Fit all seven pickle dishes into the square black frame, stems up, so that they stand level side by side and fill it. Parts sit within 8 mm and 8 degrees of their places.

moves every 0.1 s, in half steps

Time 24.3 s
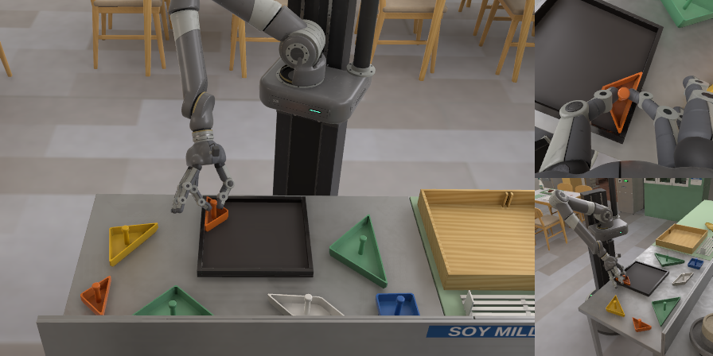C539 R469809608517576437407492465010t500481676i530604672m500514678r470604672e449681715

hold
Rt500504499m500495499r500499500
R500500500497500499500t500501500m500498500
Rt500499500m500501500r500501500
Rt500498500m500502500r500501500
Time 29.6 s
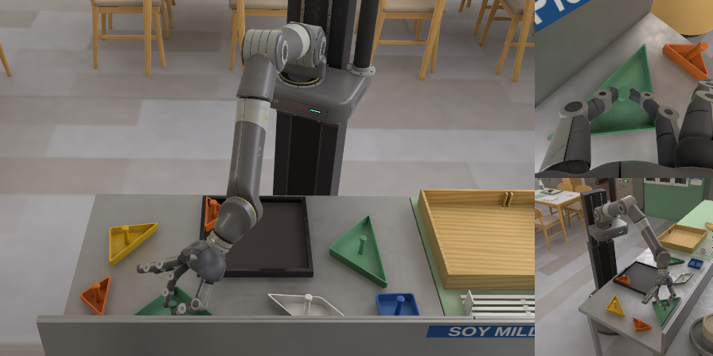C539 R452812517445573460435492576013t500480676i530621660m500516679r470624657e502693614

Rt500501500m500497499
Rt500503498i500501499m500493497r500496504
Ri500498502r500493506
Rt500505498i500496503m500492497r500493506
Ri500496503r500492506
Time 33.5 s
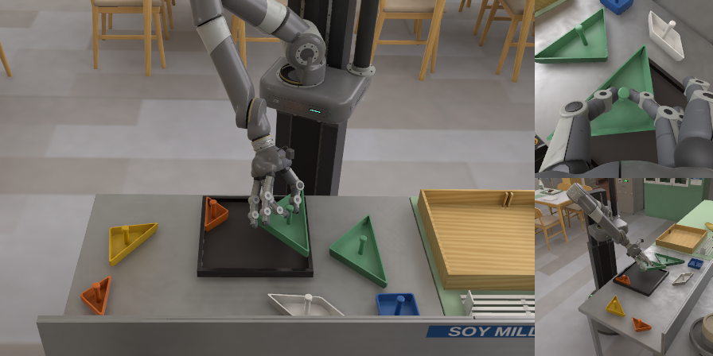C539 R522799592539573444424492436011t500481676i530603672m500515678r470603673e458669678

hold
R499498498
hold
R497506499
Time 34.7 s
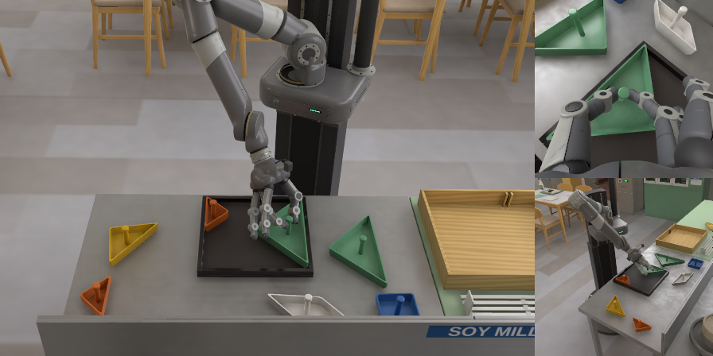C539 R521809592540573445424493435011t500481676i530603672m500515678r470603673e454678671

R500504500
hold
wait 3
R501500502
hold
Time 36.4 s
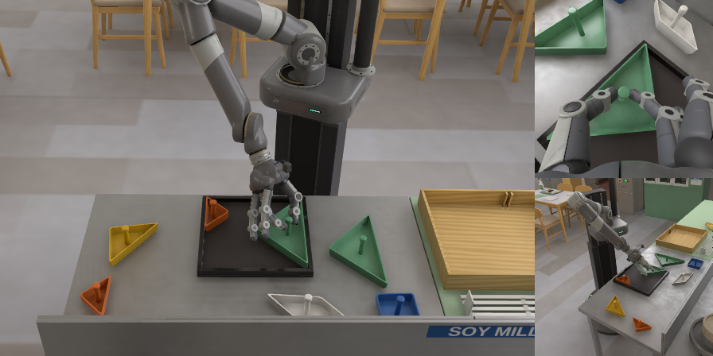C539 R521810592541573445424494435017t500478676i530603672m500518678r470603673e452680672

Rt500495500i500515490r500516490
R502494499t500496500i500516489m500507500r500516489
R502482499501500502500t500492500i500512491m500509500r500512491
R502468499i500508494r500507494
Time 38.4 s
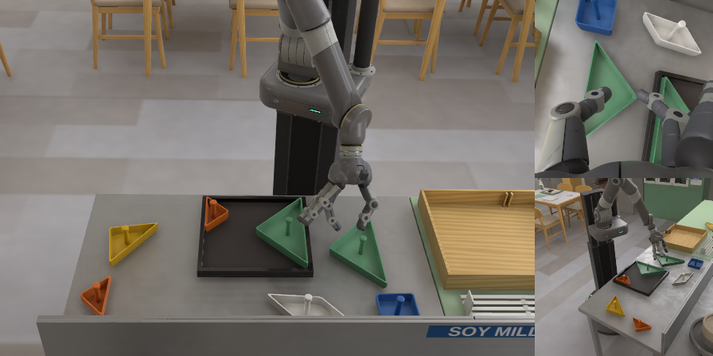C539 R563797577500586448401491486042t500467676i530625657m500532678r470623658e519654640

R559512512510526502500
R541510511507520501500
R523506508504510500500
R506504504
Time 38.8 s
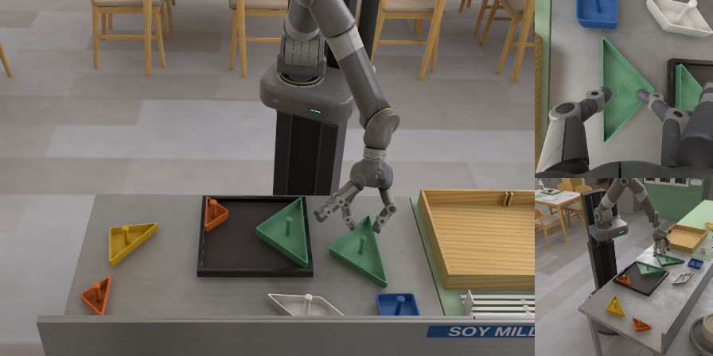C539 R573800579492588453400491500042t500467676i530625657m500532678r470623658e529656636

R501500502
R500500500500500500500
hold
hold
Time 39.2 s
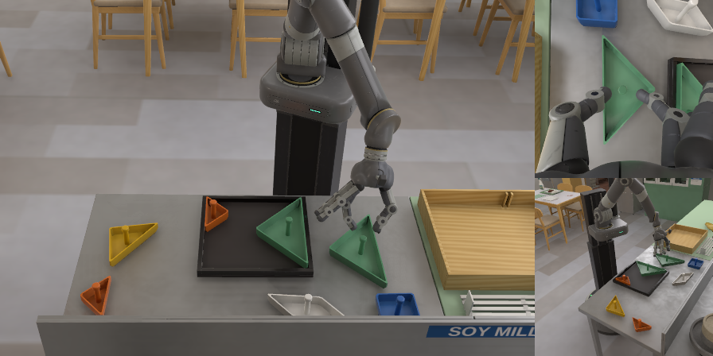C539 R573800579492588454400491500042t500467676i530625657m500532678r470623658e530656636

hold
hold
R499498498
hold
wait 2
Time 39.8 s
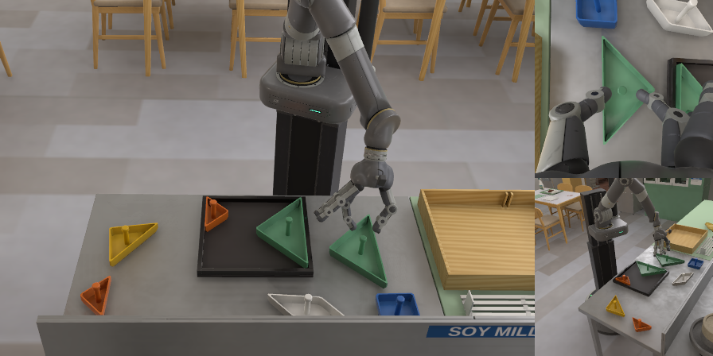C539 R573800579492588454400491500042t500467676i530625657m500532678r470623658e529656636

R499510498t500505500m500494500
R498520496
R498530494t500505500m500494500
R498536494t500505500m500494500
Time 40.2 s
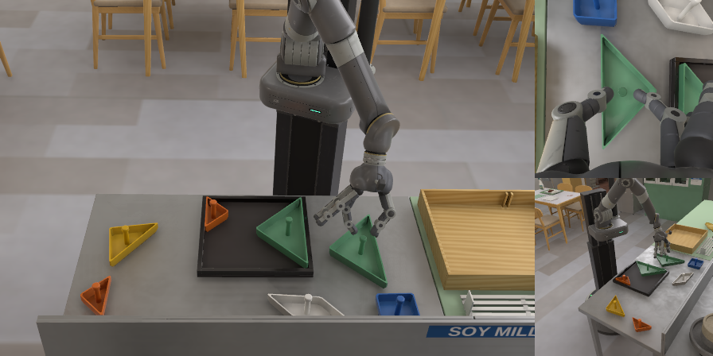C539 R572804578491588454400490500032t500471676i530625657m500526678r470623658e530659632

R500536496t500505500m500494500
R501532497t500505500m500494500
R499524498t500505500m500494500
R500514500t500505500m500494500
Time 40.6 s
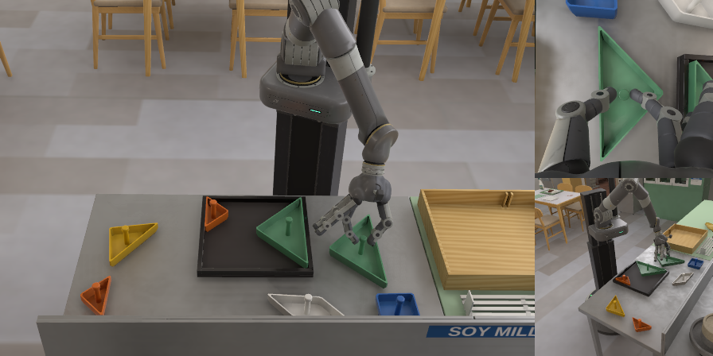C539 R572810578491588454400491500022t500475676i530625657m500520678r470623658e530665627

R498506501t500505500m500494500
Rt500505500m500494500
R500500500t500501500m500498499
Rt500503499i500497502m500495498r500499500
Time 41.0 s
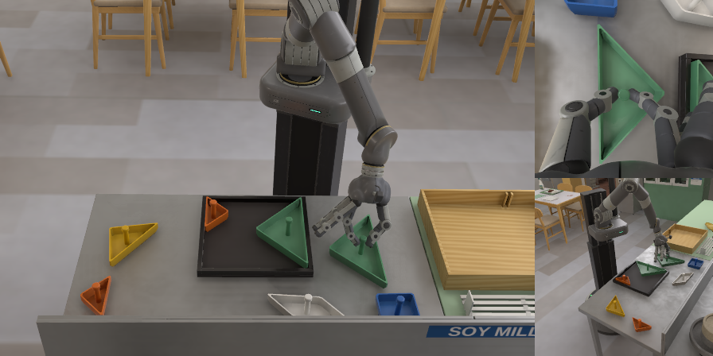C539 R572812578492588454400491500013t500480676i530625657m500516679r470623658e530666626

Ri500493506m500495497r500497502
Rt500504499i500493506m500493498r500496503
Ri500493506r500498501
Ri500492506r500501500
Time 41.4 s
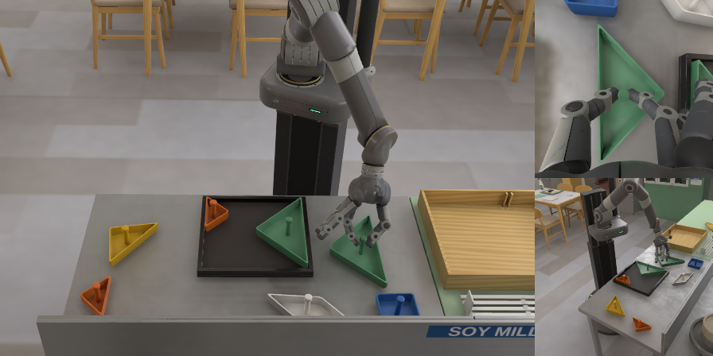C539 R572812577492588454400491500011t500480676i530616664m500515679r470613666e531666626

R500496500r500502499
R498486501i500495503
R494472502500498500500t500504498i500496503r500499501e487478521
R480452509500490500500i500496503m500494497e470460541
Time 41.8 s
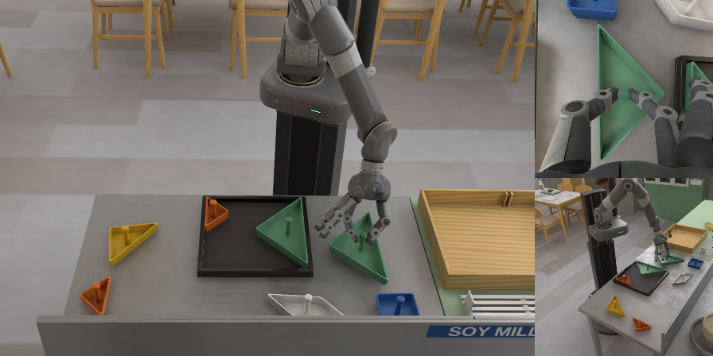C539 R572808578492588454400491499011t500480676i530610668m500514679r470615665e529663628

R462436512500478500500i500496503m500493497
R441428519499466498500t500505498i500498501m500493497
R428428524499458498500r500499501
R427442527500458500500i500499500
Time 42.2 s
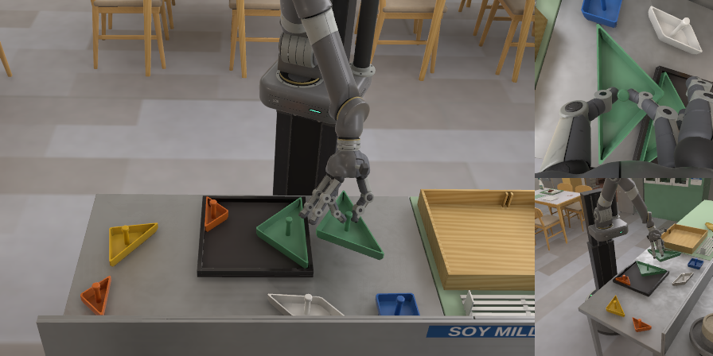C539 R558792582505588452404491473010t500481676i530607670m500514678r470614666e519649647

R430458525500460500500i500497501r500499501
R438472524500464500500i500496502
R444488521503470501500
R450496521502472499500
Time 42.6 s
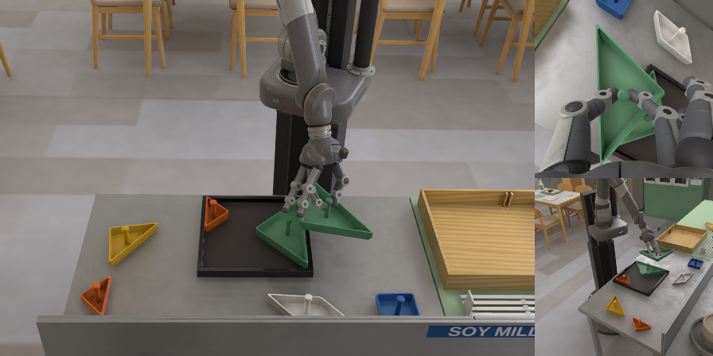C539 R547787587516588455413490451010t500481676i530604672m500514678r470612667e511642663

R452498520500472500500
R444498521500470500500
R443500524500468500500
R441500525500466500500
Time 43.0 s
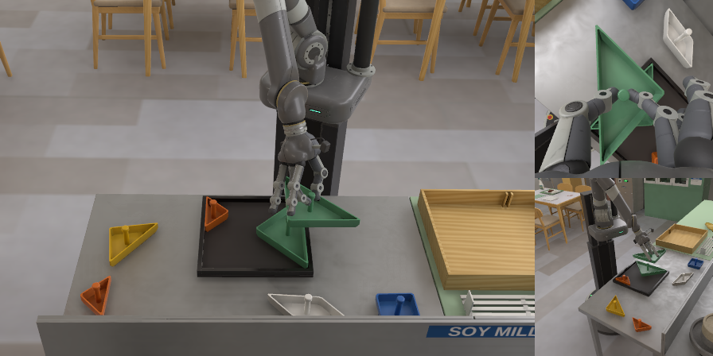C539 R534787593527588461430490430010t500481676i530603672m500514678r470612668e498644670

R433500531502462499500
R422498537502456499500
R418500543500454500500
R416504544500454500500
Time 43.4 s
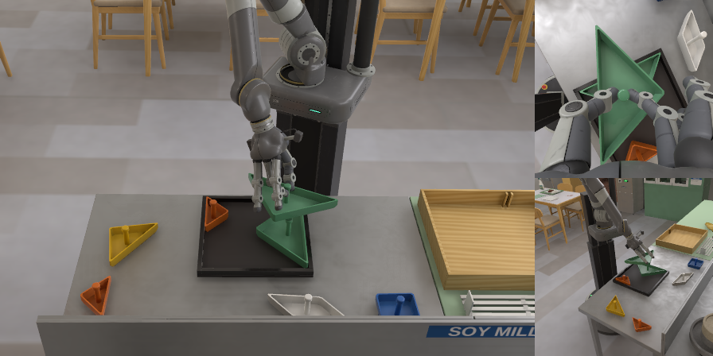C539 R517787602538588472457490410010t500481676i530603672m500514678r470612668e486647679

R419518545502454499500
R423532543502456499500
R430540540502458499500
R440542534503466501500
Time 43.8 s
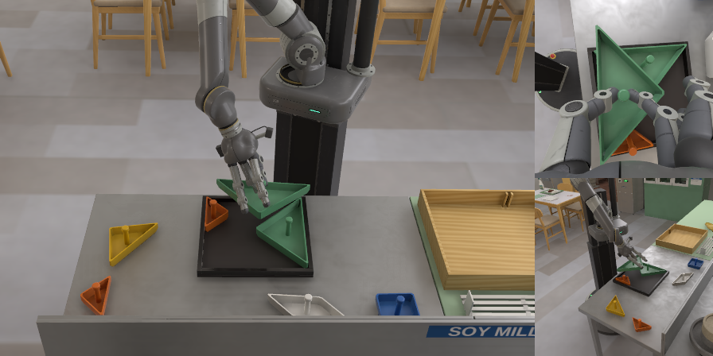C539 R503793610546588484486490402010t500481676i530603672m500514678r470612668e473655682

R462536523501478502500
R482524510501490502500
R497512503
hold
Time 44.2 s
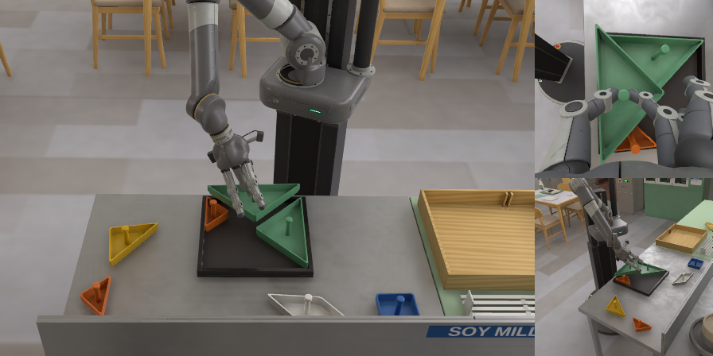C539 R497799614547588490496490401010t500481676i530603672m500514678r470612668e468659680

hold
R499498498
hold
R501500497
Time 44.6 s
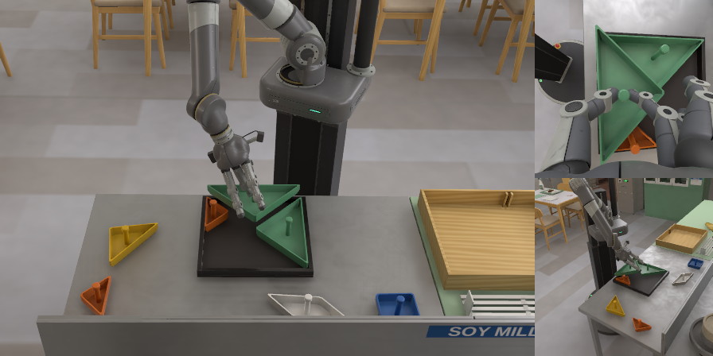C539 R497799614546588490496491401010t500481676i530603672m500514678r470612668e468659680

R502504499500502500500
R502508499
R501514497500502500500
R501520497
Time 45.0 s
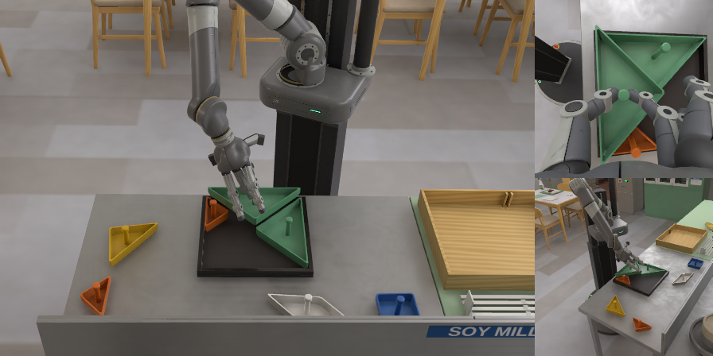C539 R498802613546588489495491401010t500481676i530603672m500514678r470612668e467660679

R500524500
R500526500
R500524500
R500518500
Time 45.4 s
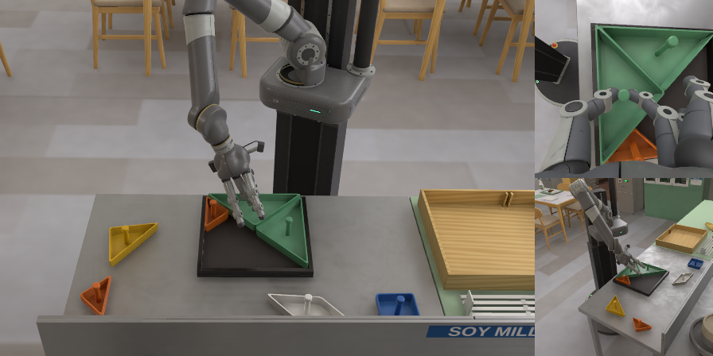C539 R498808613546588489495491401010t500481676i530603672m500514678r470612668e464664676

R500512500
R500506500
R500502500
hold
R501500502
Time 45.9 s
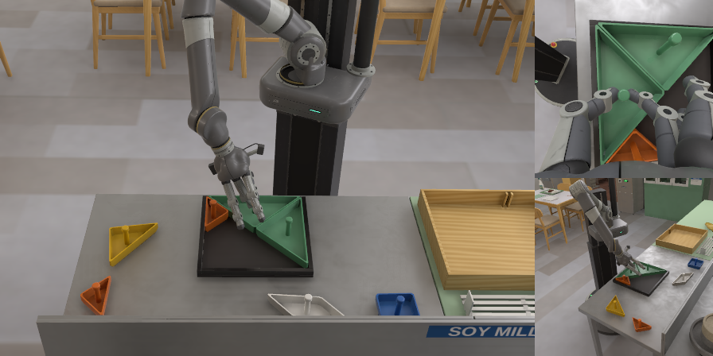C539 R498809613546588489495491401010t500481676i530603672m500514678r470612668e463666675

hold
hold
R500500500499500498500t500503499m500496499
Rt500501500m500499500r500501500
R500500500501500497500t500499500m500501500
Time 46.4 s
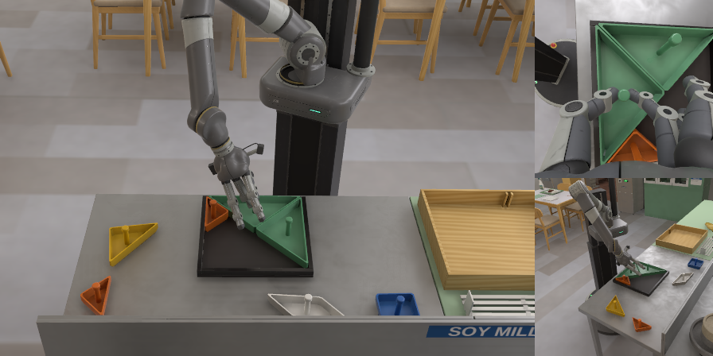C539 R498809613547588489494490401011t500480676i530603672m500515679r470611668e462666676

R500500500t500497500m500502500
Rt500496500m500503500r500500501
Rt500494500i500503499m500507500r500502499
Rt500494500i500512493m500509500r500507495
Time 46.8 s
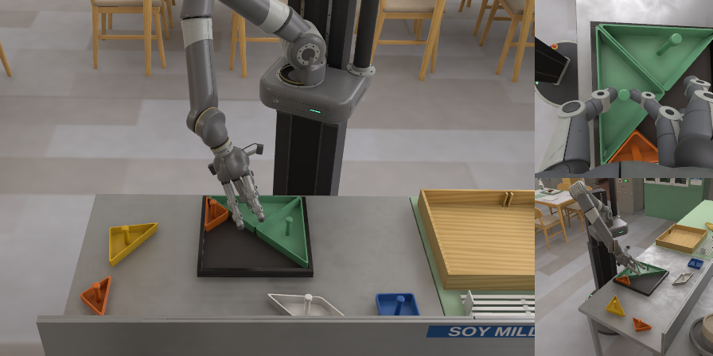C539 R498809613547587489494491401020t500476676i530605671m500520678r470613667e462667675

Ri500515490r500507494
R500494500t500496500i500513490m500506500r500509492
R500480500499500503500t500493500i500510492m500508500r500505496
R499462498i500507494r500504497
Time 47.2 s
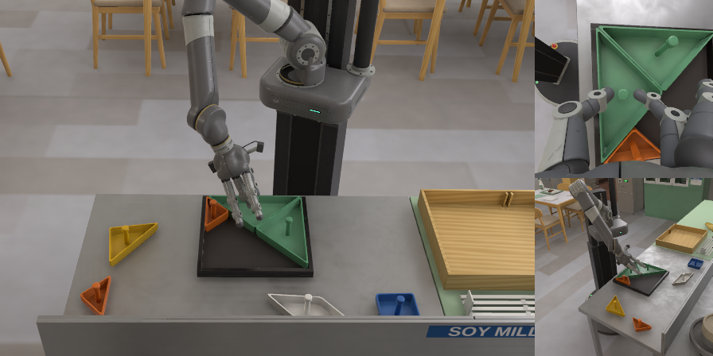C539 R498806613547588489494490401035t500470676i530621660m500528678r470618663e463665676

R497444497501502502500i500505496r500505496
R484438487500508500500r500505495
R463444470498516496500r500505496
R444458454500524494500r500504496
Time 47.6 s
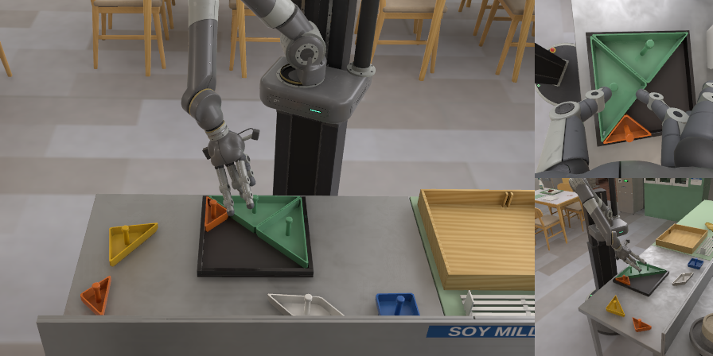C539 R492794608546588484486490402041t500467676i530625657m500531679r470621660e469657682

R428480442501530491500
R420494434499532492500r500504496
R419500432497534493500r500505496
R421500436498534494500
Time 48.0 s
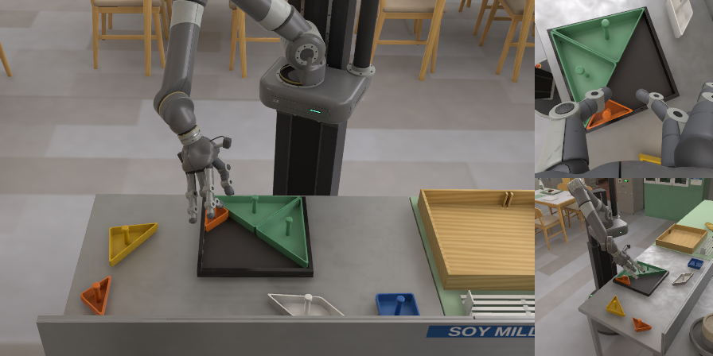C539 R475792594546585473461491408041t500467676i530625657m500532679r470623658e464663680

R421502436498534494500r500503497
R422502433496534495500
R422500433494536496500
R420500434494536496500
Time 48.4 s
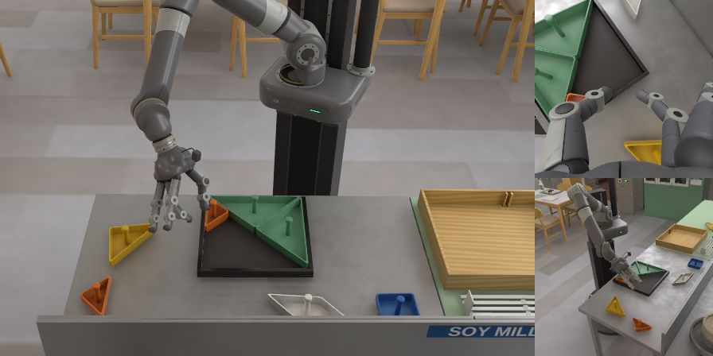C539 R457792579541582460438492422041t500467676i530625657m500532679r470625657e459670676

R420500434494536496500
R422502433494534496500
R422502433494534496500
R422502433494536496500
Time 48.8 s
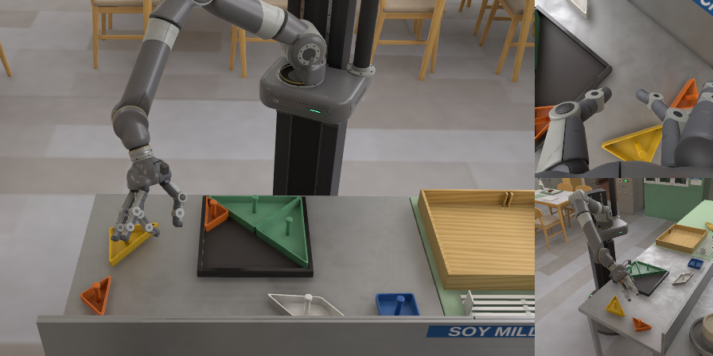C539 R439792564532579447420493440042t500467676i530625657m500532679r470625657e455677671

R422506433493536499500
R422510433493536499500
R423514435493536499500
R422518433493536499500
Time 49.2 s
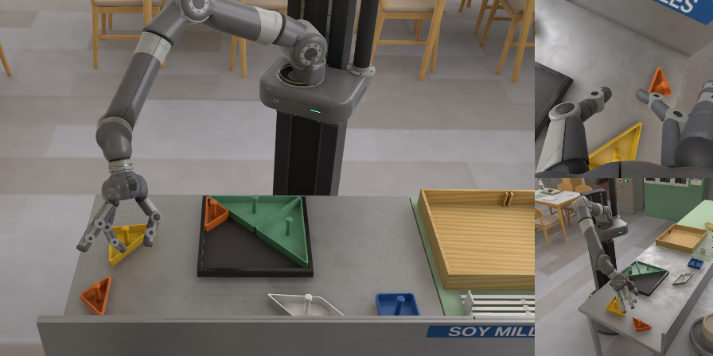C539 R422794549519576437407493464042t500467676i530625657m500532679r470625657e452686664

R422520433493536499500
R426520433492534501500
R431520440492532501500
R446516453494526500500
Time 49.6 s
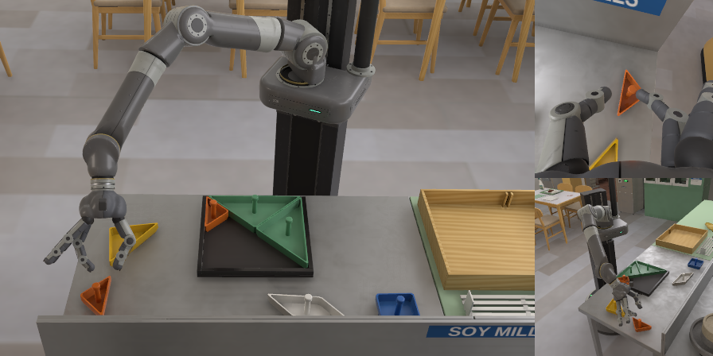C539 R406799536504573431401494487042t500467676i530625657m500532679r470625657e452697654

R466512471496516502500
R485506485499508503500
R496502495499504503500
hold
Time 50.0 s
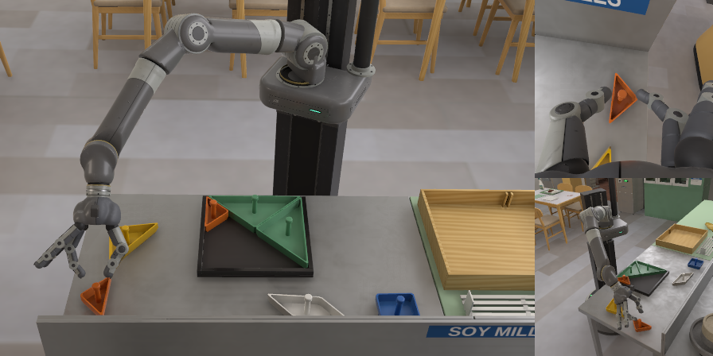C539 R402800533500572430401493492042t500467676i530625657m500532679r470625657e452701650

hold
hold
hold
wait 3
R501510497t500505500m500494500
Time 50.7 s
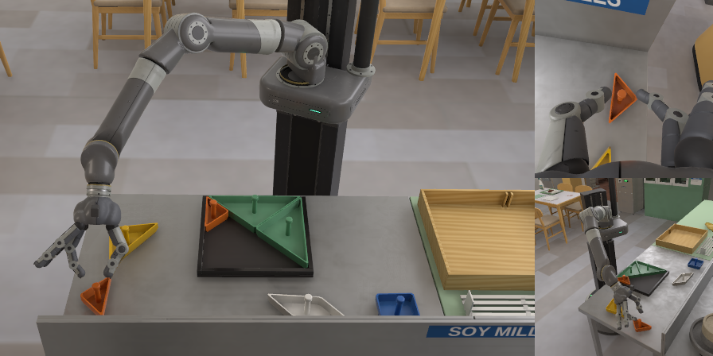C539 R402800533500572430401492493041t500467676i530625657m500531679r470625657e452701651

R502520495
R501530491t500505500m500494500
R501536491t500505500m500494500
R500538494t500505500m500494500
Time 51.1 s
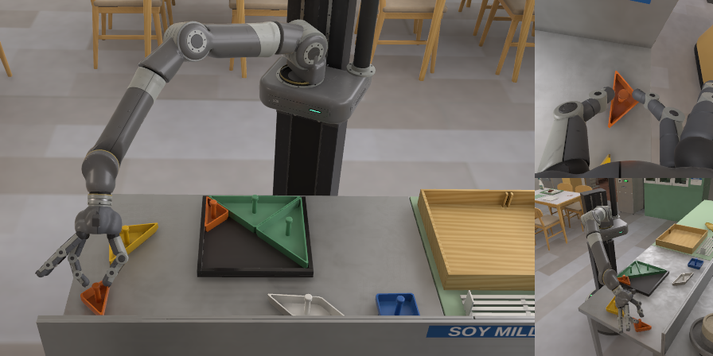C539 R403807531500572430401492492028t500473676i530625657m500524679r470625657e452706649

R498534496t500505500m500494499
R499524498t500505500m500494499
R502514499t500505500m500494500
R500504500t500505500
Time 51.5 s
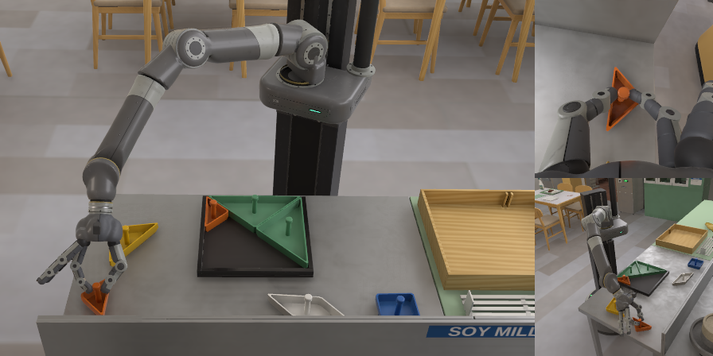C539 R403812530500572430401492492016t500478676i530625657m500517678r470625657e451710648

Rt500505500m500495500
Rt500501500m500498499
Rt500502499i500498502m500495498r500495504
Ri500495504r500493506
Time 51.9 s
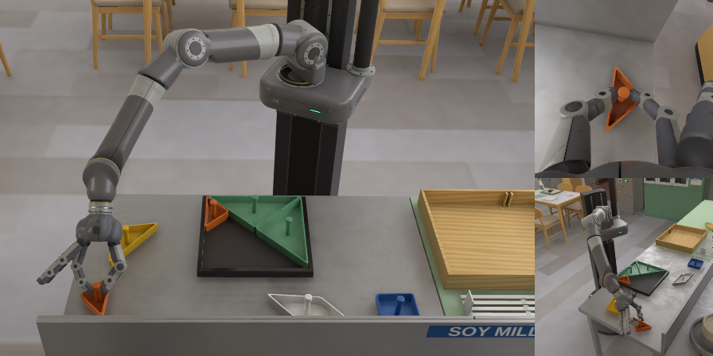C539 R402812530500572430401492493013t500479676i530624658m500516678r470623658e451710648

Rt500504499i500494505m500494498r500493506
Ri500495504r500493505
Ri500494505r500493505
R500498500i500494504r500494504
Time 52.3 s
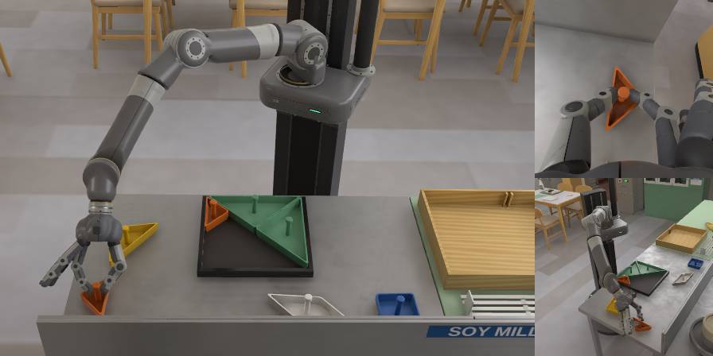C539 R402812530500572430401492493012t500480676i530618663m500516678r470615665e451710648

R503486501
R508470503500504500500
R524454511500512500500i500497502r500498502
R544446523500520500500i500497502m500494498r500498502
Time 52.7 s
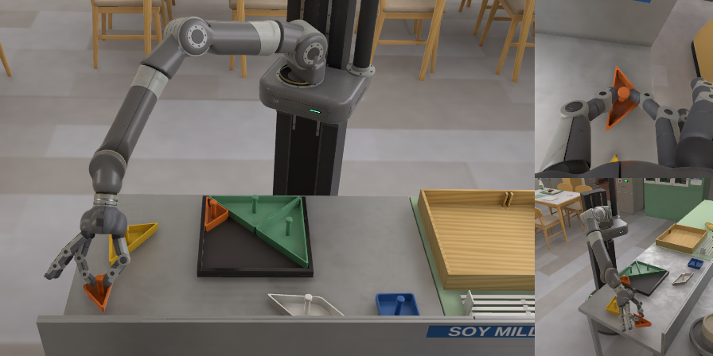C539 R406805532495572430400492499012t500480676i530612667m500516678r470611667e452703650

R563456530500528500500t500504499i500496503m500493498r500497502
R576472535500532500500t500505498i500495503r500496502
R585488538501536497500i500495503r500496502
R591496542501540497500i500495503r500496503
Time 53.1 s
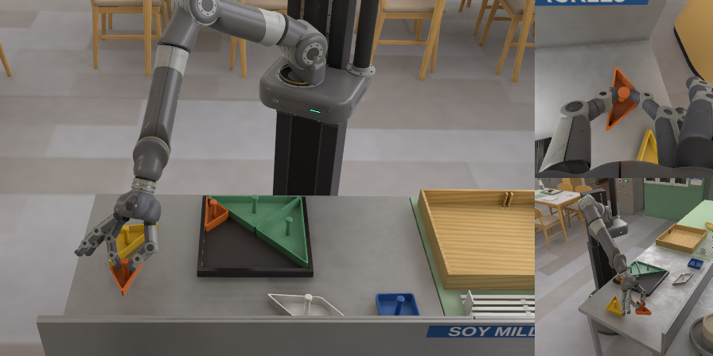C539 R423799540478571434403493525011t500481676i530607670m500515678r470607670e457684656

R597500544500542500500i500496502m500493497r500496502
R598502543500542500500
R598502543502542499500
R598502541502542499500
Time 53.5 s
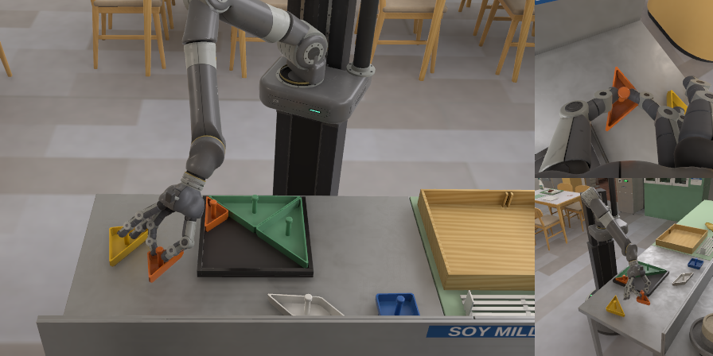C539 R443799551458571444416493554011t500481676i530603672m500515678r470603672e465675654

R598502541503544501500
R596502542503544501500
R596500542502544499500
R598502541500544500500
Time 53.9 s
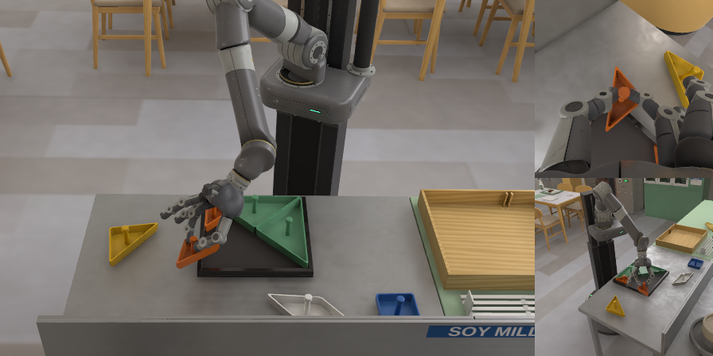C539 R464799561442572461438493578011t500481676i530603672m500515678r470603672e480670643

R597502539501544502500e572500444
R597502539503544501500
R595502540502544499500
R595502540502544499500
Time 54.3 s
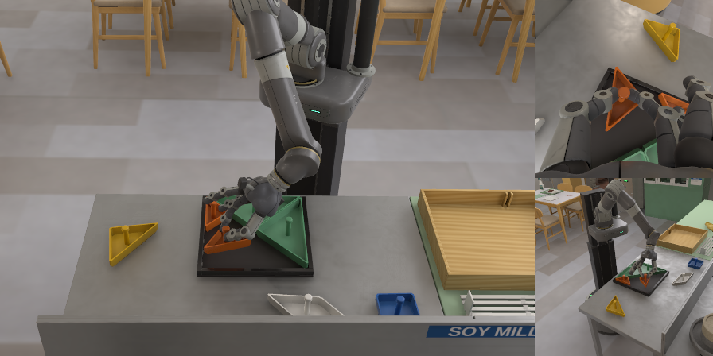C539 R482799569433571478463493593011t500481676i530603672m500515678r470603672e496669632

R592504537502542499500e569514458
R586504533502538499500e561516464
R563504526500530500500e545514472
R536502513500518500500
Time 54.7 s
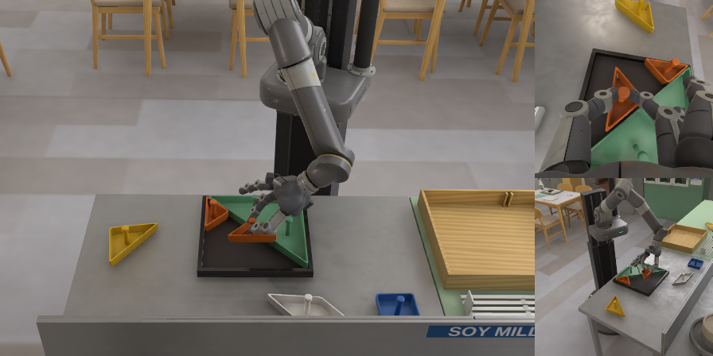C539 R500799578430571498490493599011t500481676i530603672m500515678r470603672e509671625

R517504504
hold
R502500499500502500500
R500500500
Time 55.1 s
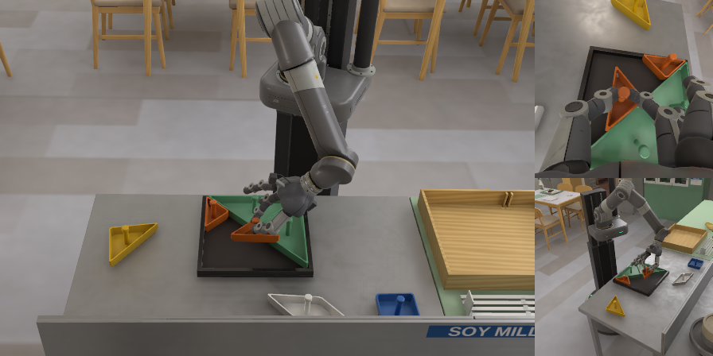C539 R501800578430571500493493599011t500481676i530603672m500515678r470603672e510672624

hold
R500504500500498500500
R501510502498496501500
R502518504497496503500
